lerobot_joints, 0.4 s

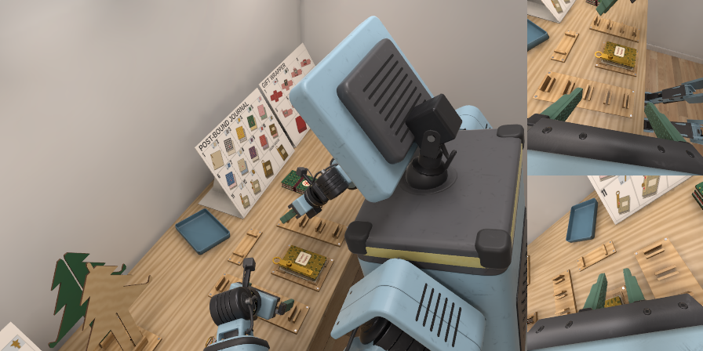R joints 65 52 -72 132 24 -77 93, 449 -185 110, 63 10 -77, -17 -95 -26, 30. L joints 46 46 -41 124 -98 71 -36, 366 106 133, 0 -70 -71, -100 0 1, 110. Torso joints 472. Base. Camera 19 653 1056, 40 -66 -64, -88 -46 -7
{"right_j1.pos": 65.4, "right_j2.pos": 52.2, "right_j3.pos": -72.5, "right_j4.pos": 131.8, "right_j5.pos": 24.0, "right_j6.pos": -77.5, "right_j7.pos": 92.7, "right_grip.pos": 27, "left_j1.pos": 45.8, "left_j2.pos": 46.4, "left_j3.pos": -40.6, "left_j4.pos": 124.1, "left_j5.pos": -98.4, "left_j6.pos": 70.5, "left_j7.pos": -35.9, "left_grip.pos": 100, "t1.pos": 471.9, "forward.pos": 0.0, "left.pos": 0.0, "turn_left.pos": 0.0}

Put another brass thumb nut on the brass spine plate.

{"right_j1.pos": 65.4, "right_j2.pos": 52.2, "right_j3.pos": -72.5, "right_j4.pos": 131.7, "right_j5.pos": 24.0, "right_j6.pos": -77.4, "right_j7.pos": 92.6, "right_grip.pos": 27, "left_j1.pos": 45.9, "left_j2.pos": 46.3, "left_j3.pos": -40.7, "left_j4.pos": 124.0, "left_j5.pos": -98.4, "left_j6.pos": 70.6, "left_j7.pos": -35.9, "left_grip.pos": 100, "t1.pos": 471.9, "forward.pos": 0.8, "left.pos": -56.0, "turn_left.pos": -0.2}
